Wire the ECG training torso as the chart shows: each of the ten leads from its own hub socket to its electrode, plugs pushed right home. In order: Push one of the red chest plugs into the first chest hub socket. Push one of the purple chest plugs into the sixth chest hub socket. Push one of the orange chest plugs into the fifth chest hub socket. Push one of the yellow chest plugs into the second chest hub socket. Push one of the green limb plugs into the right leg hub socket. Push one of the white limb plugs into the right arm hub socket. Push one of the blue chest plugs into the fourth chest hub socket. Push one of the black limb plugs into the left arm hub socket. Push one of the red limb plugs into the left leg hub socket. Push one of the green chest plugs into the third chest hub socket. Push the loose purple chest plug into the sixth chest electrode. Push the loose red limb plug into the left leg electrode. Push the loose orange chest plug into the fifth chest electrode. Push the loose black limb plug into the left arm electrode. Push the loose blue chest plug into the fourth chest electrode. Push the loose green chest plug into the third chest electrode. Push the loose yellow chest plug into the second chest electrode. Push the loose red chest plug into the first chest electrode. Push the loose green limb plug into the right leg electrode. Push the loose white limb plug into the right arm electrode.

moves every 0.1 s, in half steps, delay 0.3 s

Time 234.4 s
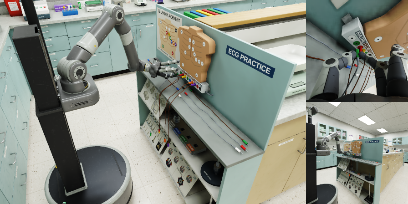C534 R529678605597520487511414450004t500486675i530605672m500514677r470599675e440573584

hold
Ri500506496m500460476r500509494
Rr500515490
Ri500506496r500516489
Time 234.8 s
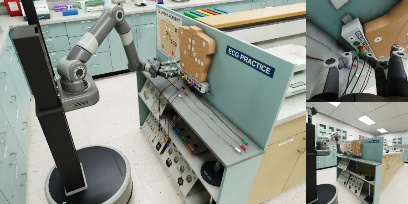C534 R529677605597519487511414450004t500486675i530605672m500514677r470599675e440572584

Ri500506495r500516489
Ri500506495r500513490
Ri500506495r500509492
hold
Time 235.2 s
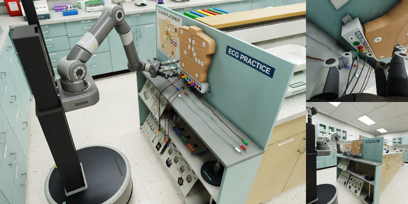C534 R529677605597519487511414450004t500486675i530611668m500514677r470614665e440572584

hold
hold
hold
R500500500
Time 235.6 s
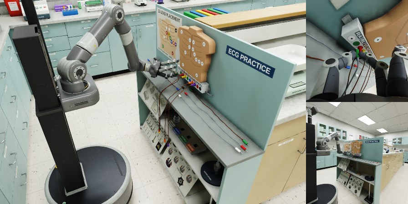C534 R529677605597519487511414450004t500486675i530612667m500514677r470625656e440572584

hold
hold
hold
hold
